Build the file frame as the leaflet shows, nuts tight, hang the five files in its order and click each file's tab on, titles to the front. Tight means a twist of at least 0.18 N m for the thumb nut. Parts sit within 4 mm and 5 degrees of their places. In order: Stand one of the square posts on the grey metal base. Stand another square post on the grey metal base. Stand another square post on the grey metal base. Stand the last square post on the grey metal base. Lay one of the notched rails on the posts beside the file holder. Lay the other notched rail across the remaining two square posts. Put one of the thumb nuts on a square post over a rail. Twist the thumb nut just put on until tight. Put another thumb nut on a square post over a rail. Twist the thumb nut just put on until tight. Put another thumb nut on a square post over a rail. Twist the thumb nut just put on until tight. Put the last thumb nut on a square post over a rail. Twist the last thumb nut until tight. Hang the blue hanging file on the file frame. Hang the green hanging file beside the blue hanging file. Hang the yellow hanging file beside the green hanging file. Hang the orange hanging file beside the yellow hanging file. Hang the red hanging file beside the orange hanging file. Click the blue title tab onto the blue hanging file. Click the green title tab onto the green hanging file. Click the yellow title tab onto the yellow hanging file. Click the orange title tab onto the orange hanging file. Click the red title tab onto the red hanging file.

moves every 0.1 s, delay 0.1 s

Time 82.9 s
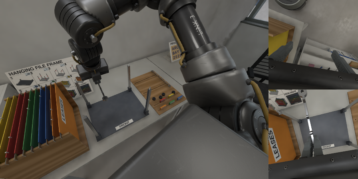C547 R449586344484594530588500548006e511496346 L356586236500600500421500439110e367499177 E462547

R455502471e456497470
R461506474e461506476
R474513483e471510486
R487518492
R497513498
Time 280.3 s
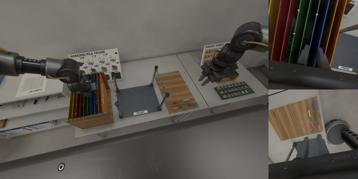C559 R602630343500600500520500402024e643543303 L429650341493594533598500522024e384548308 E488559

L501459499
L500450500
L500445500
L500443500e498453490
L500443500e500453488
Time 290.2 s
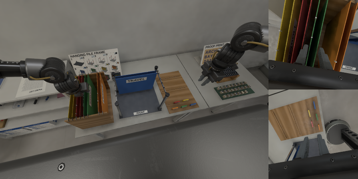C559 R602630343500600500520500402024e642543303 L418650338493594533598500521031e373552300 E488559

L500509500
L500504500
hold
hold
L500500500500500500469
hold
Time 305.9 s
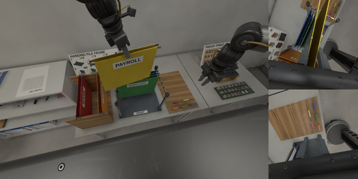C559 R602630343500600500520500402024e642543303 L500583352531595508528499404024e424504311 E488559

L535528506502515497500
L516545503
L503556501501502499500
L498557500
L498557499
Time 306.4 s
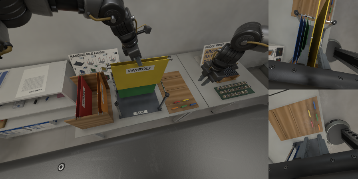C559 R602630343500600500520500402024e643543303 L507607353534594506518500402024e432519318 E488559

L499557499
L500557499e506536508
L500556500
L499556500
L498552499
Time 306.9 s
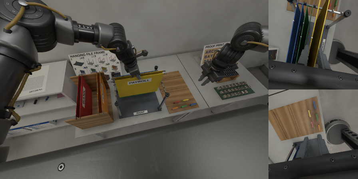C559 R602630343500600500520500402024e642543303 L506633353534594506518500402024e434538322 E488559

L498542499
L499529499
L500515500
hold
hold
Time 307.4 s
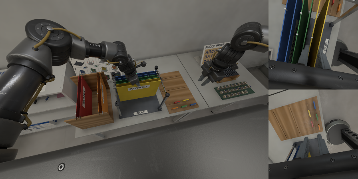C559 R602630343500600500520500402024e642543303 L506647353534594507519500402024e436548323 E488559

hold
hold
hold
hold
L500501499
L500503499
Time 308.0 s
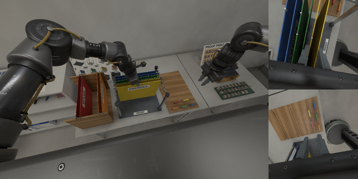C559 R602630343500600500520500402024e642543303 L506647353534594507519500402024e436548323 E488559

L500504500
L500504500
L500505500
L499505500
L499505500
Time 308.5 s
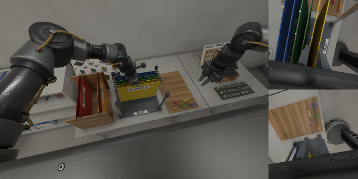C559 R602630343500600500520500402024e642543303 L506649353534594507519500402024e437550323 E488559

L500505500
hold
L500500500
hold
hold
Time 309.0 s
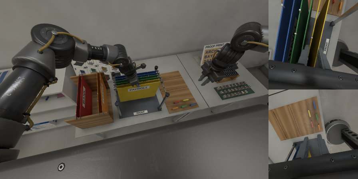C559 R602630343500600500520500402024e642543303 L506650354534594507519500402024e437551323 E488559

hold
hold
hold
L500500499500500500515
L500500499500500500507
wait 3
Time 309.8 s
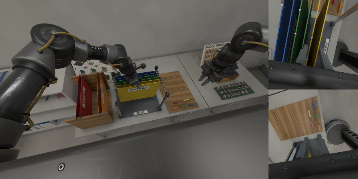C559 R602630343500600500520500402024e642543303 L506650353534594507519500402031e437551323 E488559

hold
L499493500
L499486500
L500477500
L498472500500499500500
L490464498499493501500
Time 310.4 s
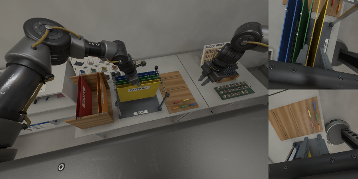C559 R602630343500600500520500402024e642543303 L506642353534594507519500402031e435545323 E488559

L479463496497486503500
L464475494497476504500
L453492493496469505500
L448503492497465504500
L447503492498464504500
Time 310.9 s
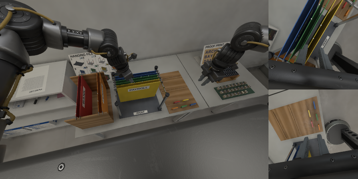C559 R602630343500600500520500402024e642543303 L488632351523596515558498419031e421537321 E488559

L447504491499464503500e469498494
L447503491500464503500e470497493
L447503491501464502500e470499492
L447503491502464501500e470500491
L447504492504464500500e473501491
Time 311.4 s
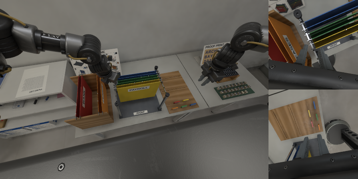C559 R602630343500600500520500402024e642543303 L458634346506596526597501476031e404536317 E488559

L448504492505465500500
L453510492505468500500
L461518493505473499500
L475525495503483499500
L488526498501492500500
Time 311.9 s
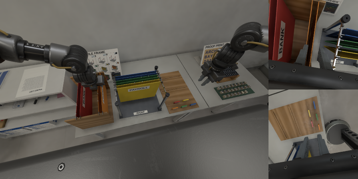C559 R602630343500600500520500402024e643543303 L440641343494594533598500519031e393542314 E488559

L497517500
L500507500
hold
hold
hold
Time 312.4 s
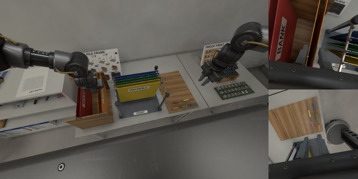C559 R602630343500600500520500402024e642543303 L439645343493594533598500521031e393546314 E488559

hold
L500509501
L501517501
L501519500
L501514500
